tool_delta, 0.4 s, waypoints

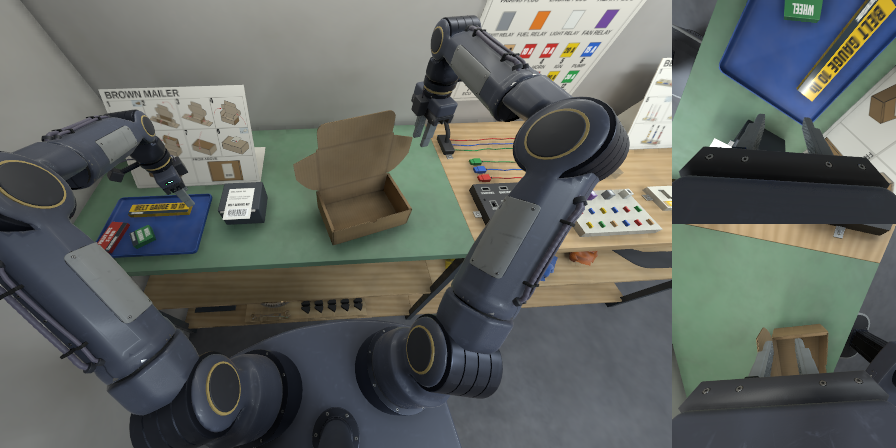R 228 423 561, 0 100 0, 30 0 -95, 31. L -430 547 465, 2 100 3, -57 -2 82, 54. Base. Head -9 56. Camera 651, 0 83 56, 100 0 0

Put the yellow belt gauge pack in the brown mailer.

R493461503499501498500 L574569519502502548500 B500500500 E499500
